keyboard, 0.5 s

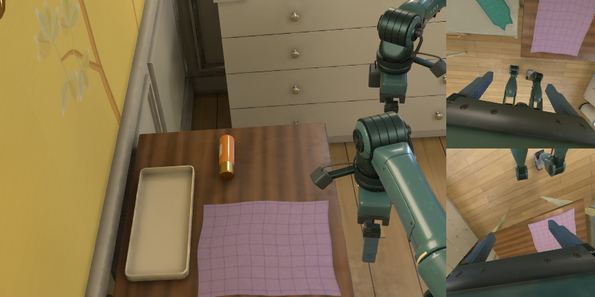R 262 830 929, 0 100 0, -18 0 -98, 110. L 168 803 618, 0 100 0, 18 0 98, 110. Base. Camera 1103, -7 69 72, 100 10 0

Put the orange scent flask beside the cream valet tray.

B 36 -44 6.4
